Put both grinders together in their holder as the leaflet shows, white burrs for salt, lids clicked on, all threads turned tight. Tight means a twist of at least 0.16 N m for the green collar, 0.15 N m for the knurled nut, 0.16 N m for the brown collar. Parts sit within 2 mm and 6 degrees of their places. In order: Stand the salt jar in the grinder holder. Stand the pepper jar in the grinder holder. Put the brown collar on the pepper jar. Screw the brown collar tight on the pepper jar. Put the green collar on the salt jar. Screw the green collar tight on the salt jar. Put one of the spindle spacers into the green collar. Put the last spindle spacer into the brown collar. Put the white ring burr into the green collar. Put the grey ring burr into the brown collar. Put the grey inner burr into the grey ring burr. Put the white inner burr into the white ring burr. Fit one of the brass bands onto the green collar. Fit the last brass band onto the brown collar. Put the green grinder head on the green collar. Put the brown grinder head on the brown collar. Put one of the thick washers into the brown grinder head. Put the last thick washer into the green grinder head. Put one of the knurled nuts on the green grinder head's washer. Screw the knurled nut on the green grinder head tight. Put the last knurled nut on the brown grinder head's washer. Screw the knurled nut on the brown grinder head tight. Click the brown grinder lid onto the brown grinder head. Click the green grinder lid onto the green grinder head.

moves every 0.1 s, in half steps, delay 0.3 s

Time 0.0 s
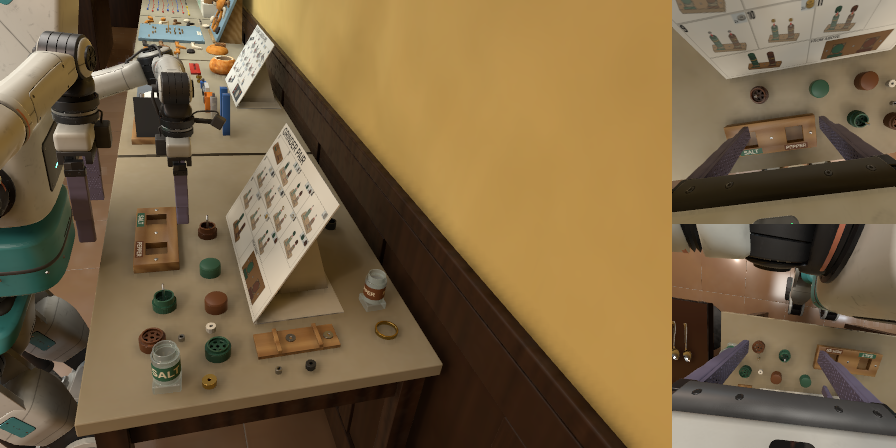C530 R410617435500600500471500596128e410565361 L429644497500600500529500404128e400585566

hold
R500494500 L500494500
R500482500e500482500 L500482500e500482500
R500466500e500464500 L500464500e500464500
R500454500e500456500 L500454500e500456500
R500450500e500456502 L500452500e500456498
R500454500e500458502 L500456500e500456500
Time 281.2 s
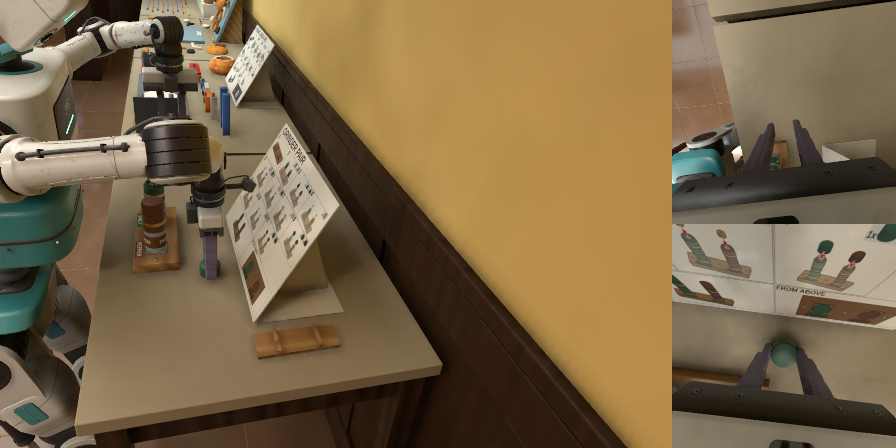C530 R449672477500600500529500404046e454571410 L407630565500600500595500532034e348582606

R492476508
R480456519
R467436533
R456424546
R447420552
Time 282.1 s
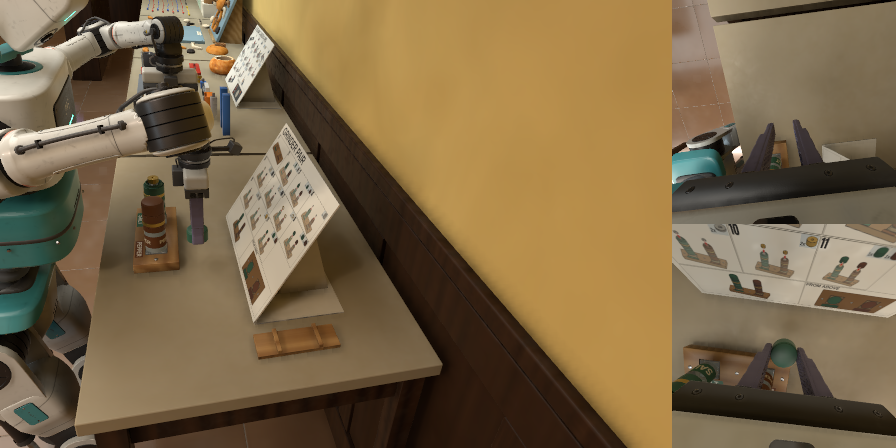C530 R439653488500600500529500404046e451562418 L407630565500600500595500532034e348582606

R428462574
R424476577
R432488568
R446494555
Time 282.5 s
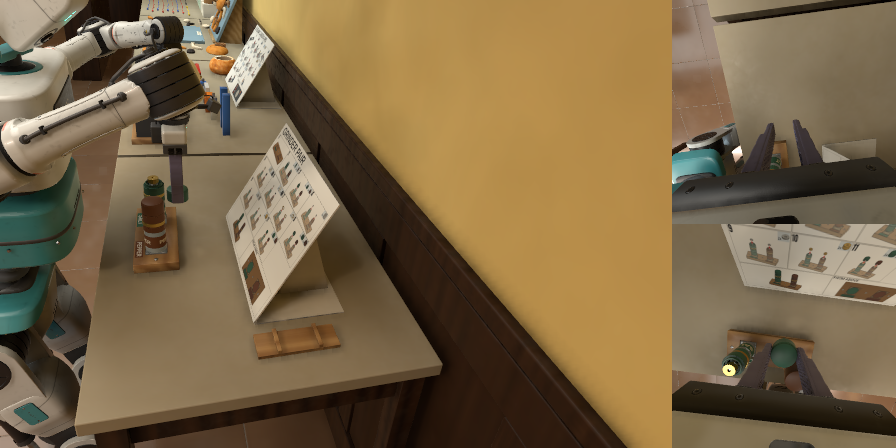C530 R425637501500600499529499404046e445553432 L407630565500600500595500532034e348582606

R464500536
R479506522
R490506511
R497504505
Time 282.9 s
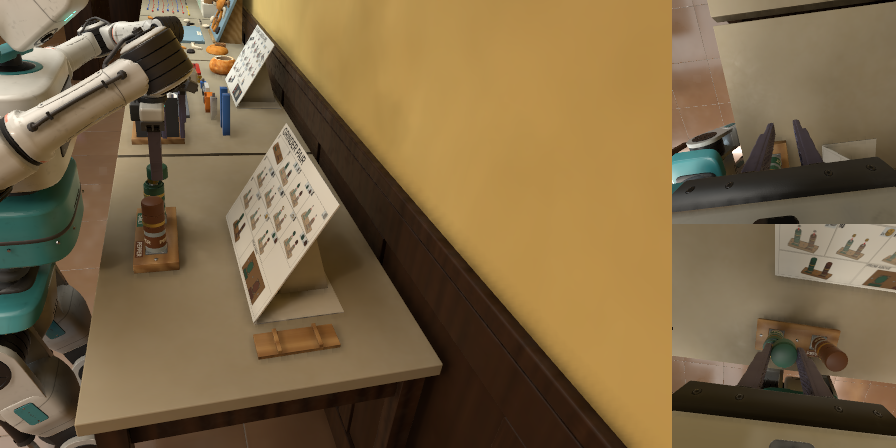C530 R410634516500600499529499404046e437551449 L407630565500600500595500532034e348582606

hold
hold
hold
hold
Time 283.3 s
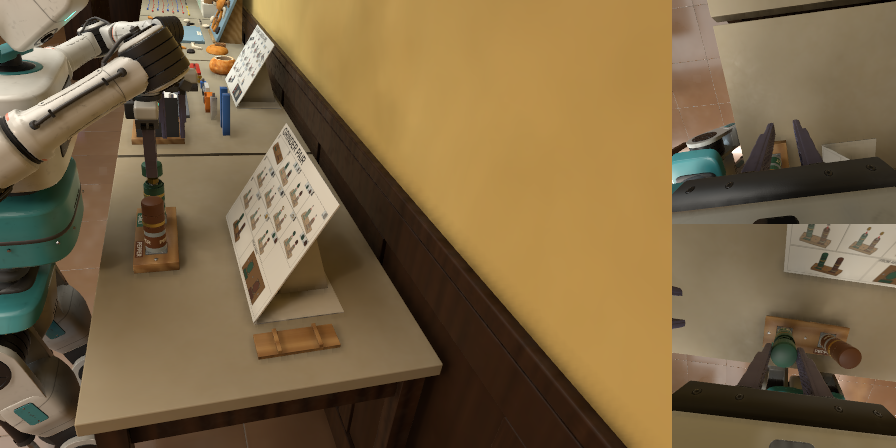C530 R407635519500600499529500404046e435552452 L407630565500600500595500532034e348582606

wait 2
R502504500
R502508500
R500510500
R498510500
R500510498
R500512498
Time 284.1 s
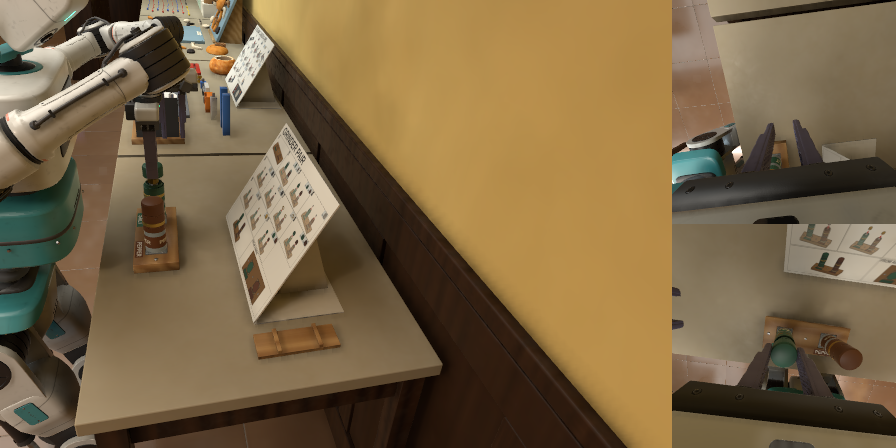C530 R407636519500600500529500404046e436552452 L407630565500600500595500532034e348582606

R500512500
R500510500
R500510500
R500512500
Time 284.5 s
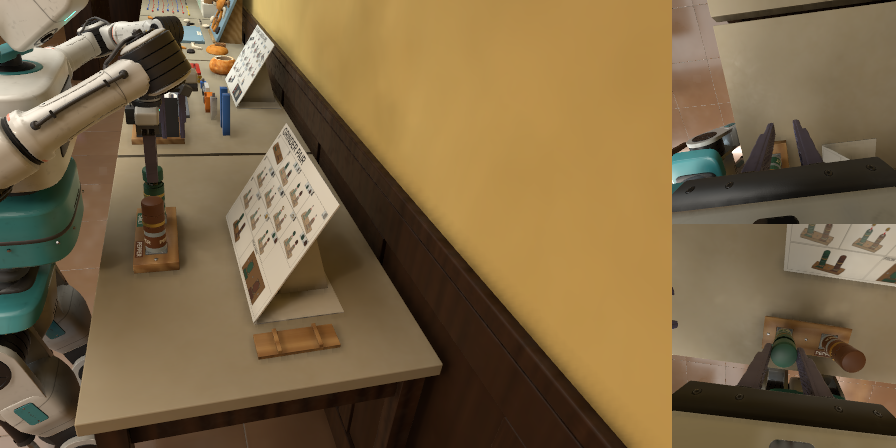C530 R407638519500600500529500404046e436553452 L407630565500600500595500532034e348582606

R500512500
R500510502
R500508500
R500512500
